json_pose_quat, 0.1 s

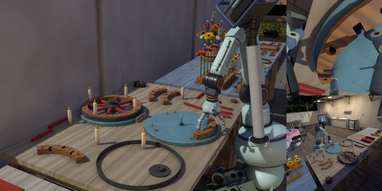R 126 241 49, 0 -1 -100, 100 -3 0, 126, tips 0 -71 147, 61 35 147, -62 36 147. Base. Camera -268 1702 753, 45 -83 -34, -88 -48 1
{"arm": {"position": [0.126, 0.241, 0.049], "rotation": [0.005, 0.717, 0.698, -0.003], "gripper": 0.126, "thumb": [0.000, -0.071, 0.147], "index": [0.061, 0.035, 0.147], "middle": [-0.062, 0.036, 0.147]}, "base": [0.000, 0.000, 0.000]}

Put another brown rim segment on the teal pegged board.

{"arm": {"position": [0.131, 0.245, 0.083], "rotation": [0.000, 0.721, 0.693, -0.002], "thumb": [0.000, -0.071, 0.146], "index": [0.062, 0.036, 0.146], "middle": [-0.062, 0.037, 0.146]}}
